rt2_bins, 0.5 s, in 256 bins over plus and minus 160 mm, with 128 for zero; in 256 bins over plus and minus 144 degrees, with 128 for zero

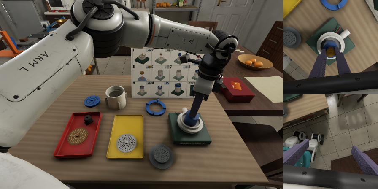R 301 -322 404, 0 0 -100, 0 -100 0, 128. L 545 12 124, 0 0 -100, 100 -8 0, 25. Base. Head 27 41. Camera 145 38 509, 67 34 -66, 45 -89 0

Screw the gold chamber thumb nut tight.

0 128 128 128 128 128 128 0 128 128 126 128 128 79 255 128 128 128 128 128
